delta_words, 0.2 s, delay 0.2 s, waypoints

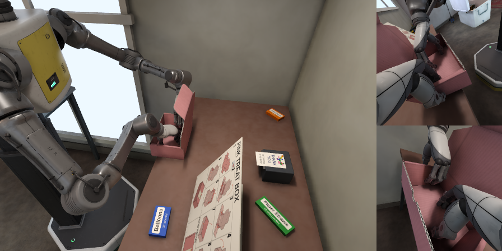R -104 753 755, -5 99 12, 86 -2 52, 57, tips 13 15 133, 25 88 135, 6 89 134, -11 89 131. L -62 737 893, -2 100 5, 6 -5 100, 18, tips 16 -35 133, 24 -68 134, 6 -72 135, -11 -75 131. Base. Camera 1551, -1 65 76, 100 1 0

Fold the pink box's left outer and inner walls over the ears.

R left 2 down 15 near 2 tipaway 0 open 2t500498501i500500500m500500501 L right 2 down 2 away 1 tipnear 3 cw 3 tipright 1 close 18t500475491i499513496m500508497r500504499 B500500500
